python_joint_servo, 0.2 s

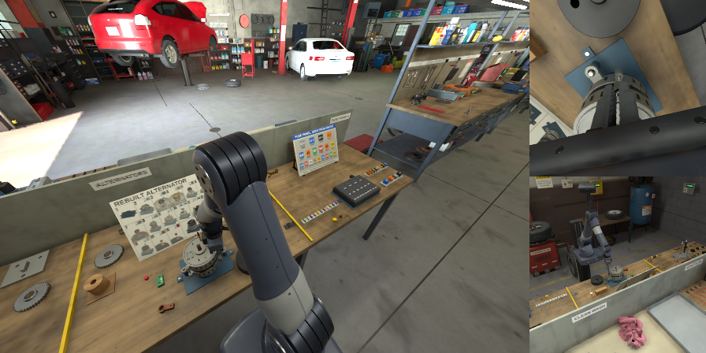R joints -13 35 106 0 39 -62, 425 84 148, 0 0 -100, -97 25 0, 7. Torso joints 584. Base. Camera 15 111 821, 67 -39 -63, -50 -87 0
arm.servo_j([-0.228, 0.619, 1.848, -0.005, 0.673, -1.084])
arm.gripper.move(0.007)
torso.move(0.584)
base.move(0.000, 0.000, 0.000)

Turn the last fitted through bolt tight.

arm.servo_j([-0.228, 0.621, 1.848, -0.006, 0.672, -1.041])
arm.gripper.move(0.000)
